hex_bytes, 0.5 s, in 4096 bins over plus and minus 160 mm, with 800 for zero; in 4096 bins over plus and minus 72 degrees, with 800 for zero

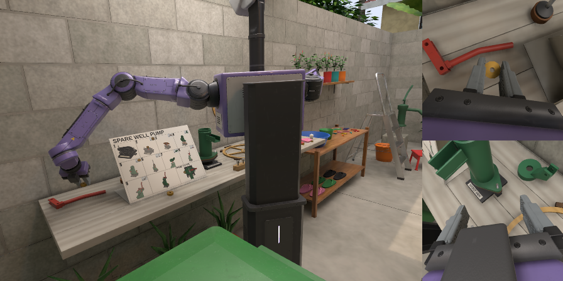R 116 293 1454, -75 64 -14, -18 0 98, 94. L -561 381 959, -11 77 63, 99 1 17, 27. Base. Camera 1282, -1 23 97, 100 5 0

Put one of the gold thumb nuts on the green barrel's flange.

800800800800800800000E769A970065C8039F2DFD800800800
